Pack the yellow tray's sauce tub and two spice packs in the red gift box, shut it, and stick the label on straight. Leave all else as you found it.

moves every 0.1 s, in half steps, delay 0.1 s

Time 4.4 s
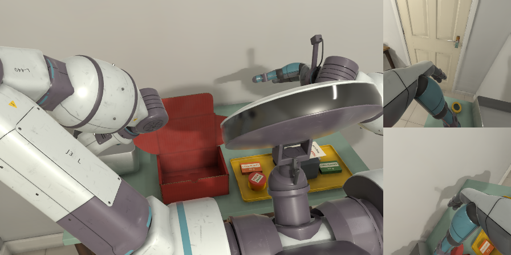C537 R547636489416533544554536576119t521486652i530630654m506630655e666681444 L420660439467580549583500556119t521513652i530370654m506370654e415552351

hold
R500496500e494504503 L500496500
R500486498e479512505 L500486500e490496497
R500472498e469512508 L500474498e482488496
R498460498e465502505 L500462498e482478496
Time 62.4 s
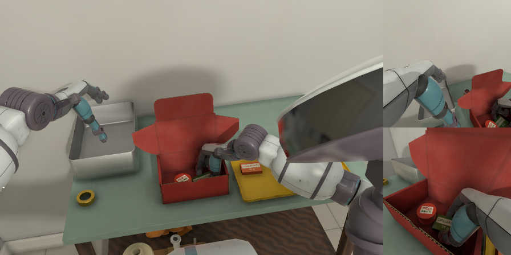C537 R495716468462591485461499592028t523524653i522588655m509555578e620686389 L429639452541586531514527405119t521514652i530370654m506370654e375614301

Rt500500499i500501500
Rt500499500i500501500
Rt500495500i499505500m500500501
Rt499495500i499508499m500499507
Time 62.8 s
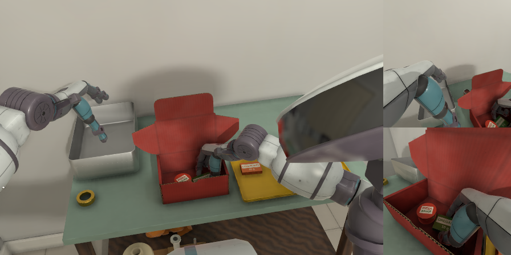C537 R495716468462591485461500592030t523522653i522590655m509555578e620686389 L429639452541586531514527405119t521514652i530370654m506370654e375614301

Rt499497500i500505500m500498509
Rt499501500i500502500m500498509
Rt499502500m500500507
Rm500501505
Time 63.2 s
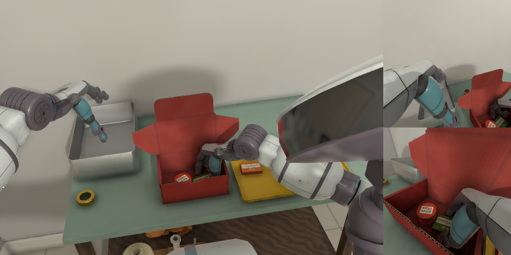C537 R495716468462591485461500592036t522518653i522596655m509553587e620686389 L429639452541586531514527405119t521514652i530370654m506370654e375614301

hold
Rm500501502
R500490498
R500472498
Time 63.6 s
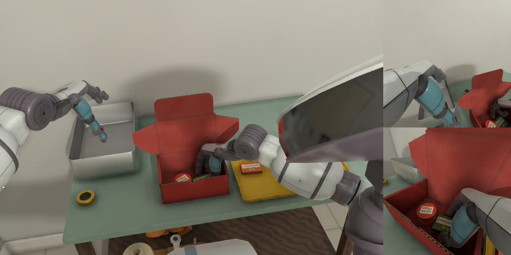C537 R495716468462591485461500592035t522520653i521596655m509554592e620686389 L429639452541586531514527405119t521514652i530370654m506370654e375614301

R503446496
R503422494
R515406494t500497500i500503500e517466524
R534402499500502500500e531462522
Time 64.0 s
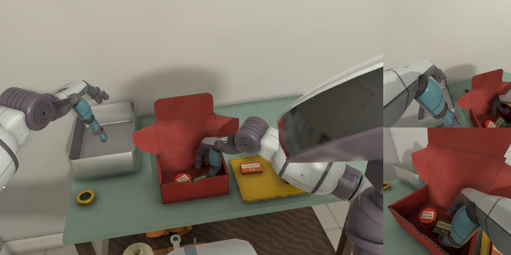C537 R495706467462591485461499592035t522520653i522596655m509555593e621684391 L429639452541586531514527405119t521514652i530370654m506370654e375614301

R564420507498506500500i500503500e549468511
R587450514498508500500e563480496
R607478518498510500500e577486482
R612494523498510500500e582490475
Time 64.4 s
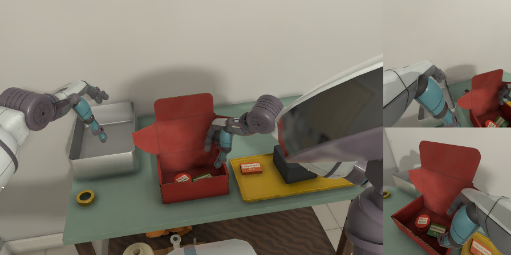C537 R504691467462591486464499593039t522517653i521599655m509555593e630678394 L428639452541586531514527405119t521514652i530370654m506370654e375614301

R612502525500514500500e579492470
R609514529500520500500e571498467
R603520532498526500500e561502464
R592526533498528500500e547504466
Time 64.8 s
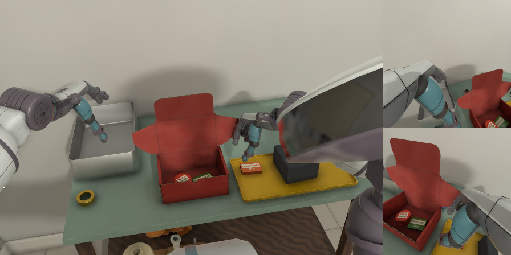C537 R529690473460591491475499597039t522517653i521599655m509555593e646676387 L429640452541586531514527405119t521514652i530370654m506370654e375614301

R573528528500526500500e532508472
R550526519500520498500e521508479
R527518512500512498500
hold
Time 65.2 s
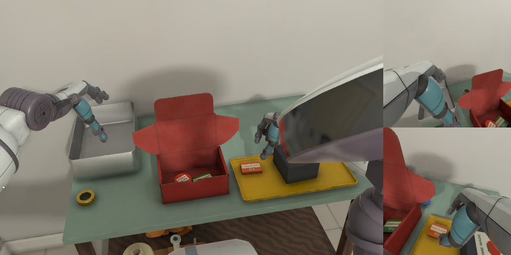C537 R544695479459591497492500600039t522517653i521599655m509555593e654678382 L429640452541586531514527405119t521514652i530370654m506370654e375614301

R502504500
hold
hold
R494512499
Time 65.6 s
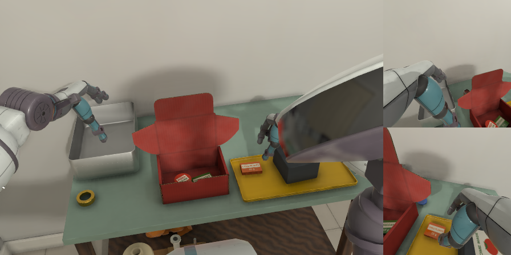C537 R546696480459591498494500600039t522517653i521599655m509555593e654678381 L428640452541586531514527405119t521514652i530370654m506370654e375614301

R490524499
R486534498
R486534500
R484536498
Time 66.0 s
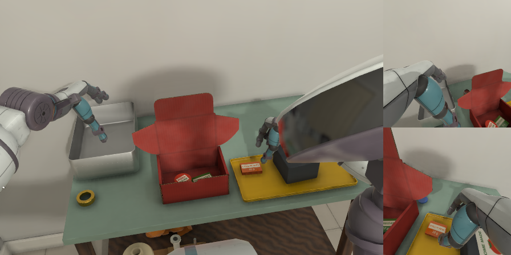C537 R544700479459591498494500600039t522517653i521599655m509555593e653680380 L429640452541586531514527405119t521514652i530370654m506370654e375614301

R486536498
R486534498
R486536498
R484538498
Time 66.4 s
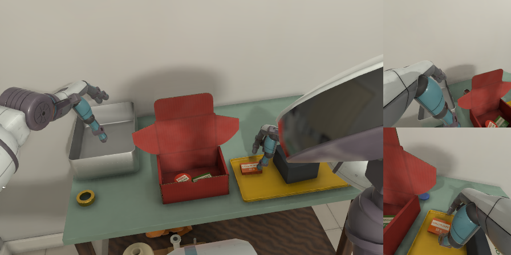C537 R541707479459591498494500600039t522517653i521599655m509555593e650683379 L429639452541586531514527405119t521514652i530370654m506370654e375614301

R484538498
R484532500e490510497
R486528500
R492516499
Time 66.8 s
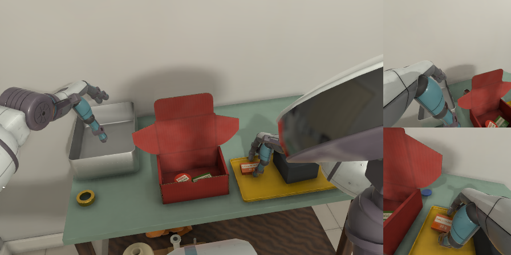C537 R538714479459591498494500600039t522517653i521599655m509555593e647686378 L428639452541586531514527405119t521514652i530370654m506370654e375614301

hold
R498510498t500504500i500496500
Rt500507500i500492500
Rt500511500i501489500
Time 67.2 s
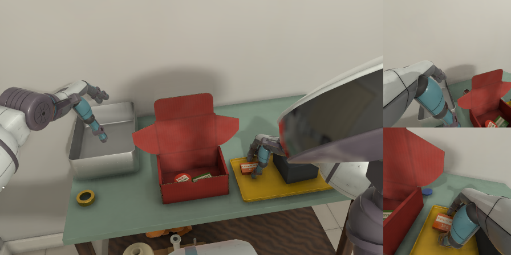C537 R537716479459591498494499600039t522518653i522599655m509555593e647686378 L429639451541586531514527405119t521514652i530370654m506370654e375614301

Rt499512500i501488500
Rt499510500i501488500
Rt499498500i500499500
Rt499503499i500495499m500500499
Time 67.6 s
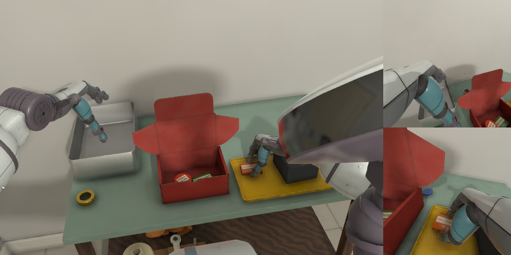C537 R537716479459591498494499600027t523525654i522590655m509555593e647686378 L429639451541586531514527405119t521514652i530370654m506370654e375614301

R500510500t499509498i501490498m500499496
Rt499513497i501487497
Rm500500496
Rt500515497i502486497m500500496
Rt500514498m500500496
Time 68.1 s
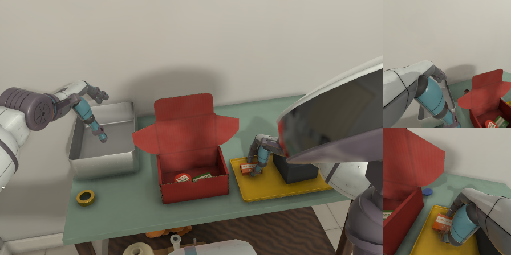C537 R537716479459591498494499600026t523526653i522588654m509554589e647686378 L428639451541586531514527405119t521514652i530370654m506370654e375614301

hold
Rm500500496
hold
Rm500500496
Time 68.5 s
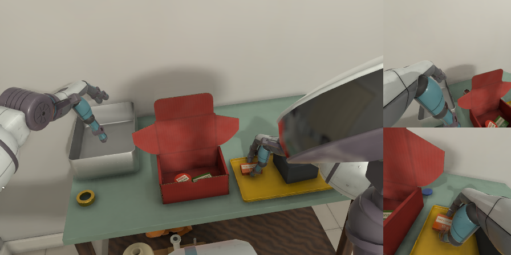C537 R537716479459591498494499600025t523526653i523588654m509554583e647686378 L429639451541586531514527405119t521514652i530370654m506370654e375614301

hold
Rm500501497
hold
hold
R500490500
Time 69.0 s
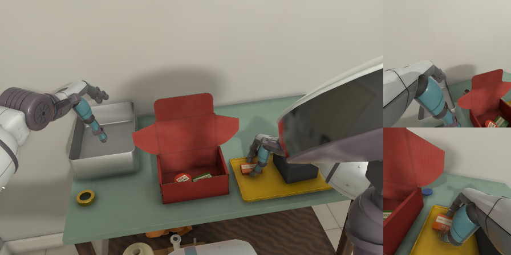C537 R537716479459591498494500600026t523526653i523588654m509555579e647686378 L429639451541586531514527405119t521514652i530370654m506370654e375614301

R500470500
R500436500
R500414498
R497396496500496500500e506462531
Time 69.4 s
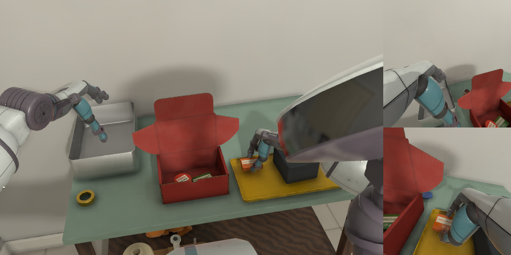C537 R537708479459591498494500600026t522526653i523588654m509555579e647685379 L429640452541586531514527405119t521514652i530370654m506370654e375614301

R489396490500492500500e505458537
R472410482500480500500e499460536
R452436469498470500500
R426460468498468500500
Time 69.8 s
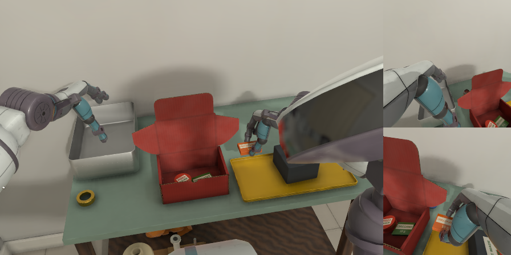C537 R533689476460591495485499599026t522526653i523588654m509555579e648677386 L429639452541586531514527405119t521514652i530370654m506370654e375614301

R405480469498474500500
R393494473500480500500
R390502475500484502500
R394512478500488502500e426506522
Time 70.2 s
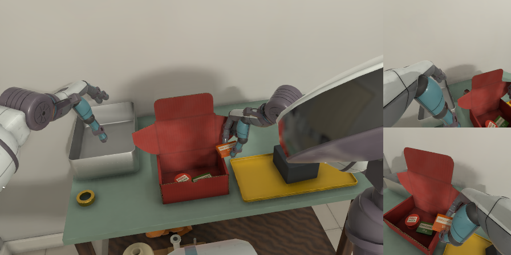C537 R514685469462592488468500595026t522526653i523588654m509555579e637676392 L428640452541586531514527405119t521514652i530370654m506370654e375614301

R402526481500490500500
R426552492500492500500
R456582500
R483588508
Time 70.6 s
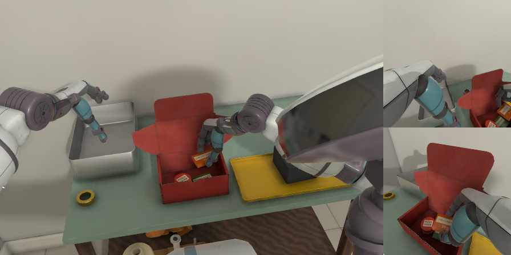C537 R496692466463591484462501592026t522526653i523588654m509555579e623678396 L428639452541586531514527405119t521514652i530370654m506370654e375614301

R495576507502500502500t502514498m500501500
R501560506
R502548500e504514488
R500540500
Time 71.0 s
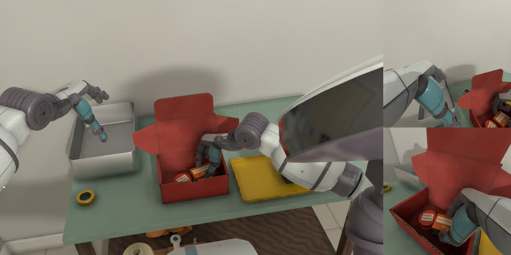C537 R495707468462591484461500592026t523526653i523588654m509556579e621683392 L429639452541586531514527405119t521514652i530370654m506370654e375614301

R500532502
R500522500
hold
hold
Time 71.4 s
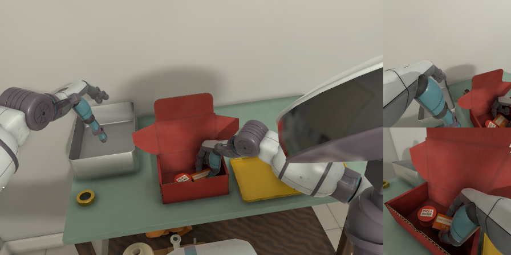C537 R495712468462591484461500592026t523526653i523588654m509556579e621685390 L428639452541586531514527405119t521514652i530370654m506370654e375614301

hold
Rt501511498i501490498 L515498510t500499500i500501500m500502500
Rt500504500i500497500 L533496525t500495501i500505501m500505500
Rt500499500i500501500 L557492542t500492501i500508501m500508500
L571490554t500490501i500510501m500510500
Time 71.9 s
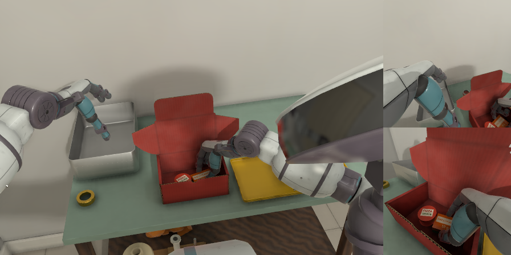C537 R495712468462591485461500592027t523526653i522589654m509556579e621685390 L431639454541586531514527405119t522512652i530373654m506372654e375615304

Rt500499500 L585488560t500490500i500510500m500511500e521514588
R500498500t500499500i500501500 L590486563t500489500i500510500m500511500e527512597
R500480498t500497500i500503500 L592486565t500489500i500510500m500511500e531512597
R501458496t500495500i500506500m500499504 L590486565t500489500i500510500m500511500e537512598
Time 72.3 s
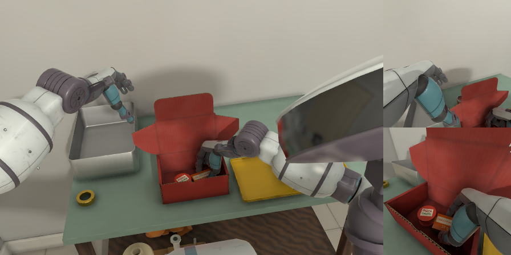C537 R495713468462591484462500592030t523523654i522591655m509556579e621686390 L448637465541586530514527405093t522499653i530386655m506385654e379618321

R503432494t499496500i499505500m500498508 L587488560500502500500t500489500i500511500m500511500e538510590
R501412490t499503500i500498500m500499513 L577488555t500489500i500511500m500511500e538510580
R501400480506508497500t499506500 L559492542t500490500i500511500m500511500e532506563
R499406466511518495500t499503500i499499500 L541492528t500491500i500511500m500511500
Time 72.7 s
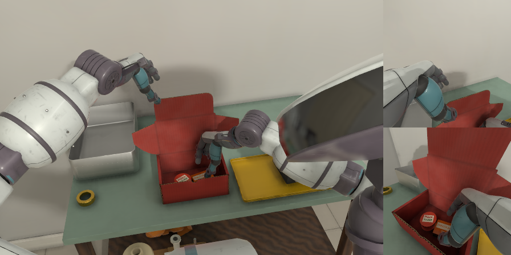C537 R495700467462591485462499592034t522520654i522595655m509554587e622682393 L465634478541586529513526404066t522486653i530399655m506399654e387620340

R495426447517526494500t500502500i500498500 L520494513t500491500i500511500m500511500
R493458432519530492500i500499500 Lt500491500i500506500m500510500
R493502432519530492500 Lt500491500i500506500m500505500
R495534445519528492500e486538472 Lt500499499i500504499
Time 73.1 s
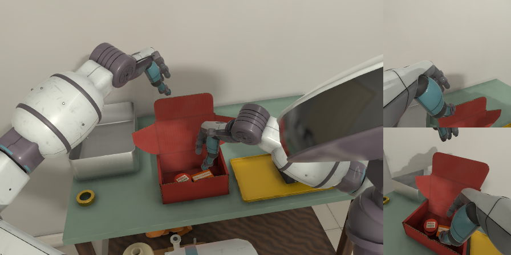C537 R495685457464593501477490597029t522524654i522592655m509555592e621682393 L471633482541586530513527404042t522474653i530412655m506412655e390621346

R495546461515522494500e490534472 Lt501486497i500514497m500506498
R495536475511514495500 Lt499500500i500501500m500501500
R498520488 Lt500497500i500501500m500501500
Lt501486497i500507498m500505499
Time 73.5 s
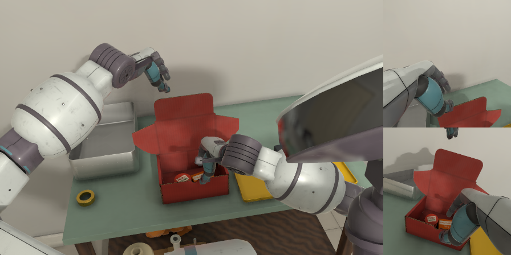C537 R494692450468593516492480598028t522525654i522592655m509555592e618689388 L471633482541586530513527405024t522464652i530422653m506418653e390621346

Lt500501501i500497501m500499501
hold
Li500492502m500496501
hold
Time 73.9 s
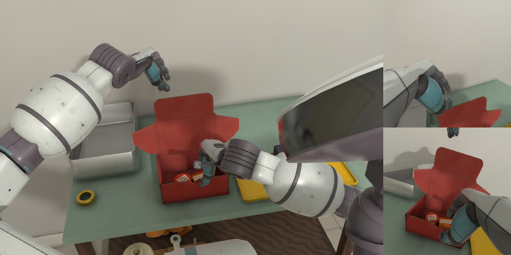C537 R494693449469594517492480598028t522525654i522592655m509555592e618689387 L471633482541586530513527405026t522464653i530418655m506417655e390621346

R500508498 L500508500
R500524498 L498524498498500500500t500501500
R500538500 L498544498496500499500t500497500i500504500m500504500
R502544500 L498554498494498499500t500494499i500504499m500501499
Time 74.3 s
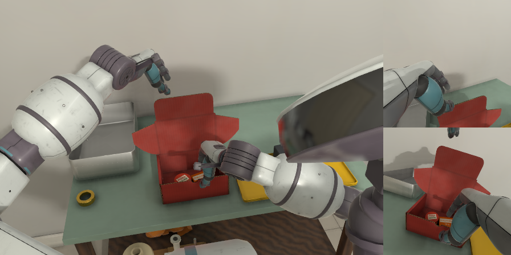C537 R494695449469594517492480598028t522525654i522592655m509555592e619690386 L471635481541586529513526404032t521468653i530416655m506416655e390621345

R502540500 L500558500494498499500t501485496i500510497m500504498
R500536500e510508489 L500556500494500499500t500499500i500501500m500502500e500512498
R500530500 L500550500t501494499i500505499m500503500
R500526500 L498544500496500501500t501487496i500509498m500505499
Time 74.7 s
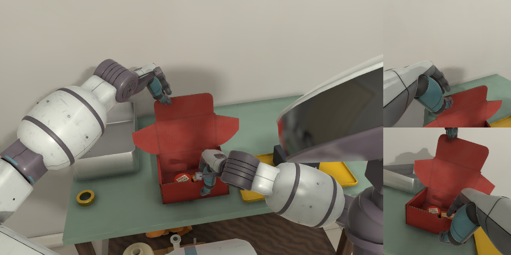C537 R494703449469594516492480598028t522525654i522592655m509555592e620693383 L471646481542587526514522404016t522458651i530423653m506419653e390625345

R500522498 L500532500t500503501i500498501m500499501
L500514502498500500500t499509502m500498501
Rm499499503
hold
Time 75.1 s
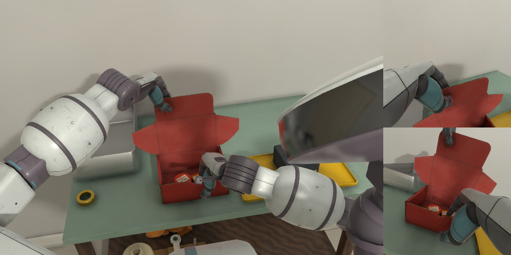C537 R494705449469594517492479598028t522525654i522592655m509555590e620693382 L470653481541588524514521403017t522459652i530423654m506420654e390627345

Lt500497500i500504500m500504500
Rm500500504 Lt500494500i500506500m500505500
R500516500m500500505 Lt500495500i500506500m500505500
Lt500496500i500506500m500505500
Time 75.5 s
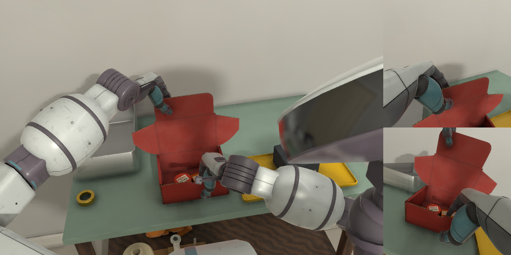C537 R494705449470594517492479598028t522525654i522592655m508555590e620693382 L470653481541588524514520403018t521461653i530423655m506422654e390627345

Rm500500506 Lt500496500i500506500m500505500
Li500506500m500505500
Rm500500506 Lt500496500i500507500m500505500
Rm500500506 Lt500496500m500505500
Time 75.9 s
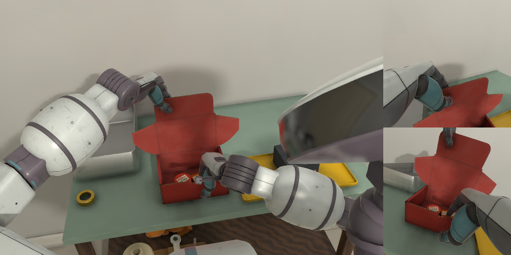C537 R494705449470594517492479598028t522525654i522592655m509554591e620693383 L470653481541588524514520403008t522457653i530430655m506428655e390627345

Lt500496500i500503499m500505500
Lt500495498i500506497m500501499
Rm499500506 Lt502483494i499514494m500504497
Lt503473488i499521491m500507495
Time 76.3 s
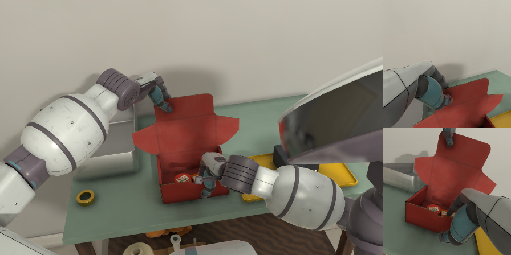C537 R494705449470594518492479597028t522525654i522592655m509554592e620693383 L470653481541588524514520403000t522454653i530433655m506434654e390627345

Lt504470487i499523490m500508496
Li499523490
Rm500501505 Lt503471487m501507497
hold
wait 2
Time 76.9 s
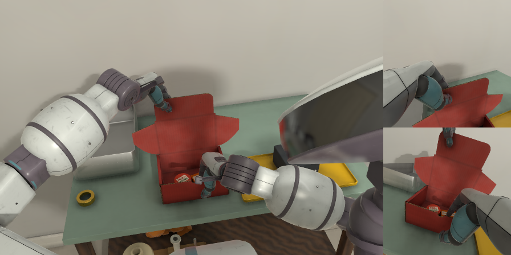C537 R495705449470594518492479597028t522525654i522592655m508553593e620693383 L471653481542588524514520403000t522452652i529435655m506435653e391627345

hold
Rm500502505
L500502502504500501500
L500502500510500501500
Rm500501504 L499504496518500502500
L499504492524500503500
L500506488531500506500
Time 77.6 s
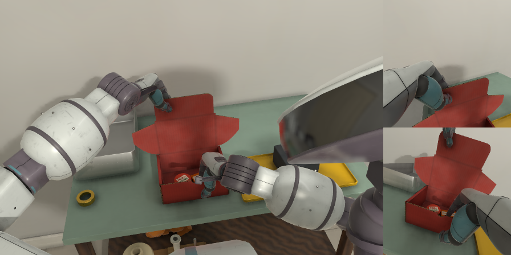C537 R494705449470594518492479597028t522525654i522592655m509554593e620693383 L471653480541586530514527405000t522452652i529435655m506435653e390629342

L500508488535500507500
L500510488538500505500
L499512490538500505500
L501516494540502505500
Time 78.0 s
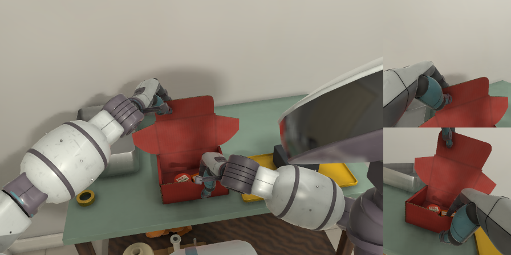C537 R494705449470594518492479597028t522525654i522592655m509554593e620693383 L471653478538578549513548413000t522452652i529434655m506436653e388636335

L500522500540502505500i500524489e515584466
L499530506540500505500e529602468
L499538510540500505500e544622470
Rm500500503 L497548520538500505500e562638472
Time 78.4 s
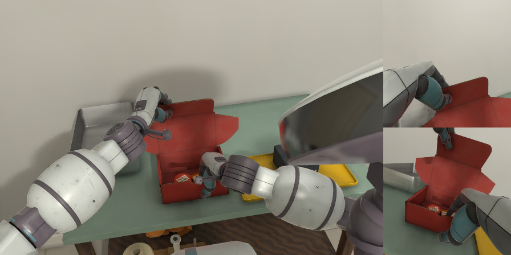C537 R495705449470594518492479597028t522525654i522592655m509555593e620693383 L471655477535564568510570429000t522452652i528434655m506435653e390651328

L496560530534500505500e588654479
L493568537528498504500e605654486
Rm500499503 L493572537522498503500e610638491
L493566535516498502500
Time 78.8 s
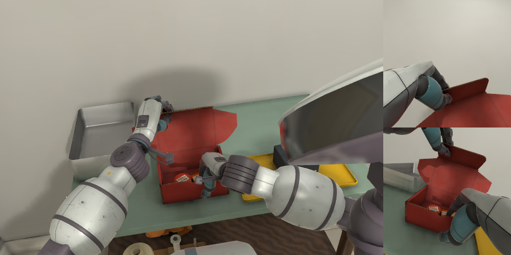C537 R494705449470594518492479597028t522525654i522592655m509555593e620693383 L471660481534549580507584446000t521451652i528434655m506434653e404678323

L494556531510498499500
L493544523506498499500
Rm499500503 L496532514m501511495
hold
